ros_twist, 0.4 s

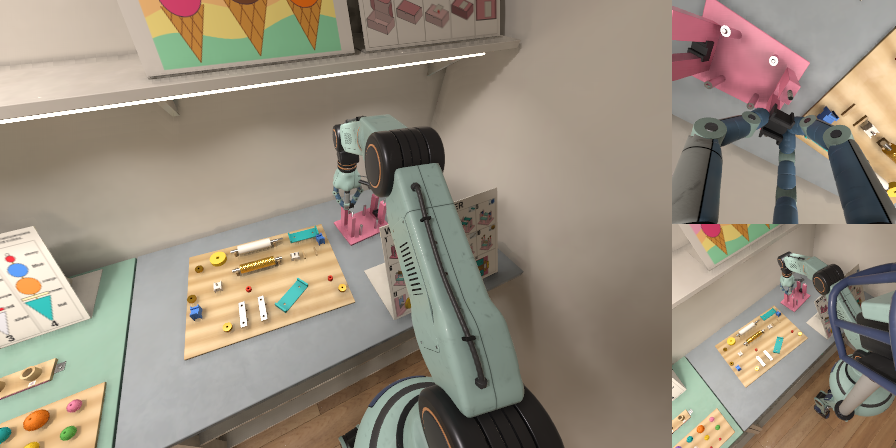R 635 -126 155, -2 -1 -100, -10 99 -1, 15, tips 0 -25 147, 7 8 146, -7 8 146. Base. Camera 42 177 754, 63 -28 -72, -40 -91 0

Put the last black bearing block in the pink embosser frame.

twist: {linear: {x: 0.001, y: -0.003, z: -0.031}, angular: {x: 0.00, y: -0.01, z: 0.00}}
gripper: {position: 0.000}
thumb: {thumb_x: 0.000, thumb_y: 0.000, thumb_z: 0.000}
index: {index_x: 0.000, index_y: 0.000, index_z: 0.000}
middle: {middle_x: 0.000, middle_y: 0.000, middle_z: 0.000}
cmd_vel: {linear: {x: 0.000, y: 0.000}, angular: {z: 0.000}}
